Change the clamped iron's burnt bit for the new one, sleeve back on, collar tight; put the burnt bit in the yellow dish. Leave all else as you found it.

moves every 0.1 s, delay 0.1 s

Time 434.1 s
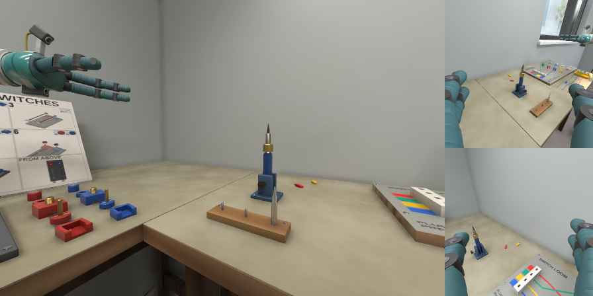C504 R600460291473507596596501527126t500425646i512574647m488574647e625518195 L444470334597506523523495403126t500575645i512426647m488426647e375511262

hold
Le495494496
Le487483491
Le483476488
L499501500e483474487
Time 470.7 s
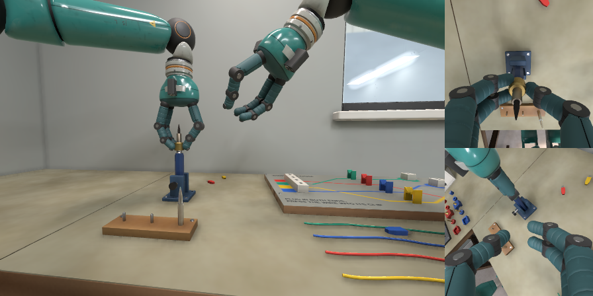C503 R507484331436573524565536566022t500480646i512519646m488519646e600479284 L476502345500600500600500491012t500515645i512486645m488486645e414454304

L500499499501446500500t500487495
L500499499501446500500
L500499499500446500500
L500499499500446500500e501492499
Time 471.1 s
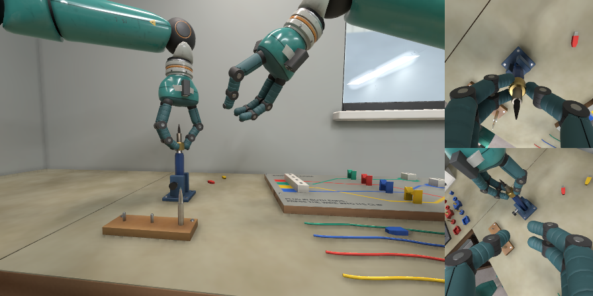C503 R507484333436573524565536566022t500480646i512519646m488519646e600479285 L476502347500600501576499565012t500515645i512486645m488486645e414452305

L500500499500445501500
L500500499500445500500
L500499499500446500500
L500499499500446500500
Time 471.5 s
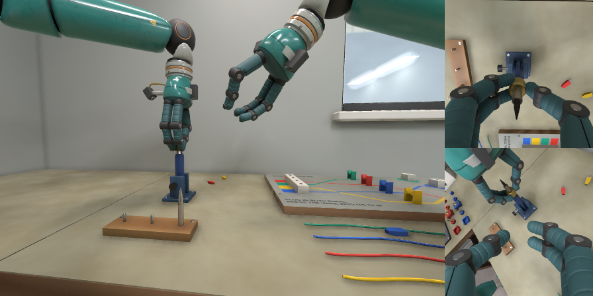C503 R507485333436573524565536566022t500480646i512519646m488519646e600479285 L476502347500600500506500600012t500515645i512487645m488486645e414450305

L501500499500446500500
L501500499501445500500e502491498
L501499499501445500500
L501499499500446500500
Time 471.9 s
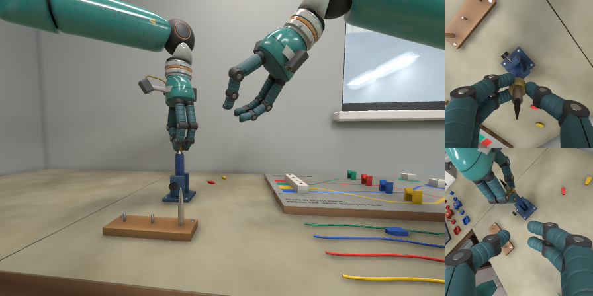C503 R507484333436573524565536566022t500480646i512519646m488519646e600479285 L475502347500600500432500573012t500515645i512487645m488486645e414448304

L501499500500446500500
L501500500500446500500
L500499500501449500500
L500499500501468500500
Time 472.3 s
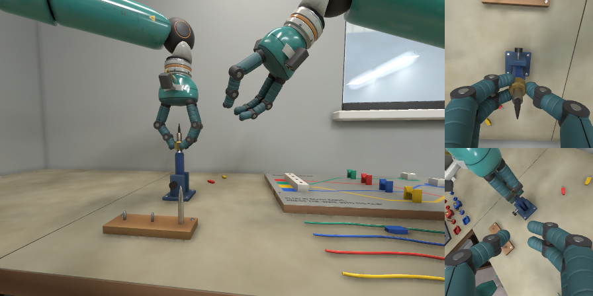C503 R507484333436573524565536566022t500480646i512519646m488519646e600479286 L475501347500600500400500502012t500515645i512487645m488486645e414445303

L501500501500488500500
hold
L500500501500500500500
Lt500491497i500506498m500507498
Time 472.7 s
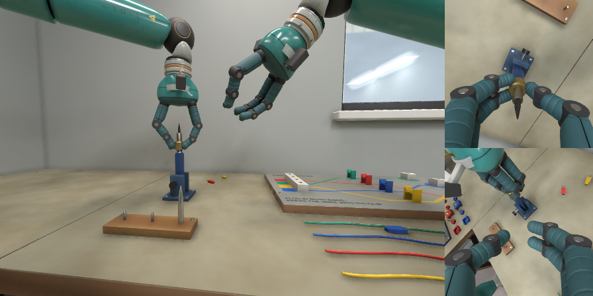C503 R507484333436573524565536566022t500480646i512519646m488519646e600479286 L475501347500600500404500474012t500515645i512487645m488486645e414444303

L500499501500502500500t500497499i500502499m500503499
L500500501500505500500t500501500i500499500m500499500
L500500501500511500500t500502500i500498500m500498500
L500500501500518500500t500503500i500497500m500497500
L501500500500533500500t500504500i500496500m500496500
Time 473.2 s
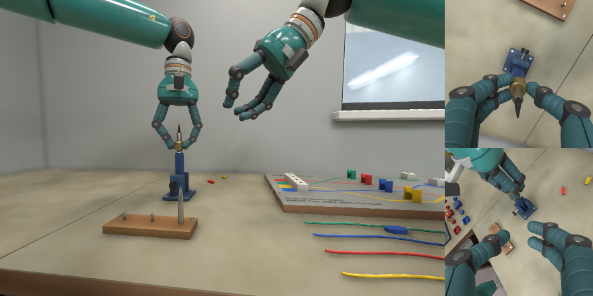C503 R507484331436573524565536567022t500480646i512519646m488519646e600479284 L475501345500600500402500481016t500518645i512485646m488485646e414445302

L501500500499547500500t500505499i500494500m500495500
L501500500499553500500t500504500i500495501m500495501e501502501
L500501500500554500500
L501500500500554499500
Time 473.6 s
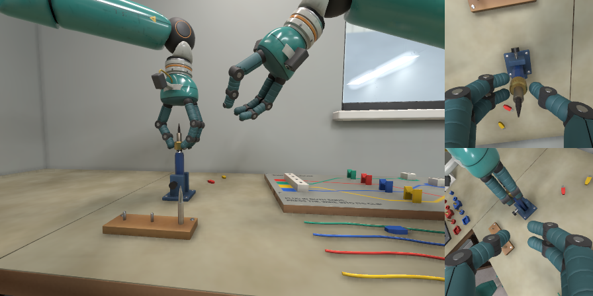C503 R507484332436573524565536567022t500480646i512519646m488519646e600479284 L475501345500600500409500541026t500523645i512479646m488480646e415446302

L500501500499554500500
L500500500499554500500m500499500
L501500499500554500500
L501499499500554500500
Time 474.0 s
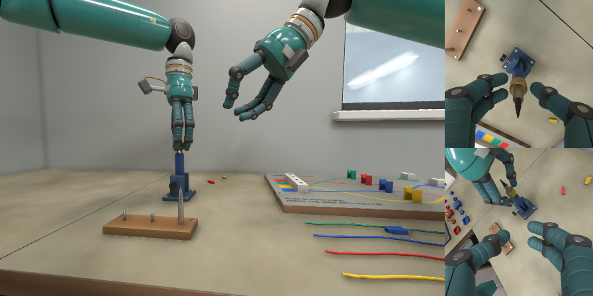C503 R507484331436573524565536567022t500480646i512519646m488519646e600479284 L476501345500600500466500594028t500524645i512478647m488478647e414449303

L500500499499554500500i500499500
L500500500499553500500e500502501
L500500500500554500500
L500500500500555499500
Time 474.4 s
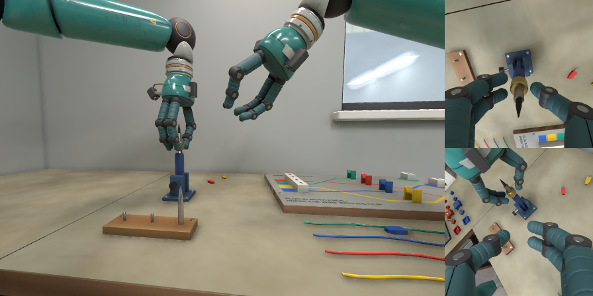C503 R507484332436573524565536567022t500480646i512519646m488519646e600479284 L476501345500600500543500590029t500524645i512478647m488478647e414451303

L500501499499554499500
L500500500499553500500
L500500500500553500500
L500500500500555500500
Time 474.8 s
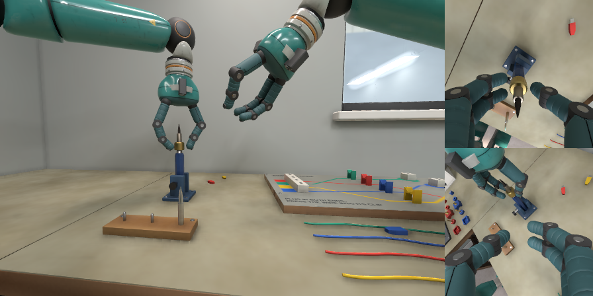C503 R507484331436573524565536567022t500480646i512519646m488519646e600479284 L476501345500600500595500532029t500524645i512477647m488478647e414453304

L499500499500555500500e499501500
L500500499499554500500
L500500500499554500500
L500500500499554500500
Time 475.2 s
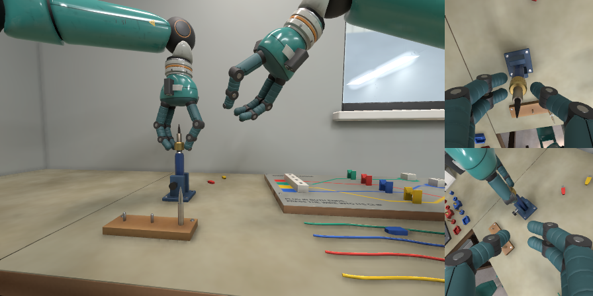C503 R507484331436573524565536567022t500480646i512519646m488519646e600479284 L476501345500600500589500454029t500524645i512477647m488478647e414454304

L499500500499554499500
L499500500500554499500
L499500501500553500500
L500500500499554500500e500501500
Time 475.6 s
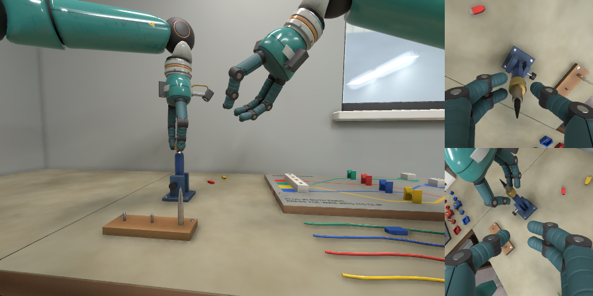C503 R507484331436573524565536567022t500480646i512519646m488519646e600479284 L475501345500600500529500404029t500524645i512477647m488478647e413457304

L501500500499554500500
L500500501500554500500
L500500501500550500500
L500500500499532500500
